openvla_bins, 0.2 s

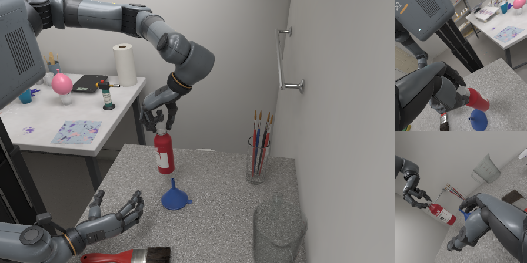R -205 170 823, 15 -54 83, 99 6 -13, 86, tips 17 -4 124, 28 98 125, 6 98 125, -17 98 121. L -103 -17 879, 2 82 58, 100 -3 0, 21, tips 17 -26 124, 25 -63 125, 6 -64 124, -14 -42 56. Camera 711, -3 -82 -57

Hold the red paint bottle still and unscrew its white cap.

128 128 128 128 128 128 228 128 128 128 128 128 128 128 128 128 128 128 128 105 137 116 129 167 155 16 128 128 128 128 128 128 128 128 128 128 128 128
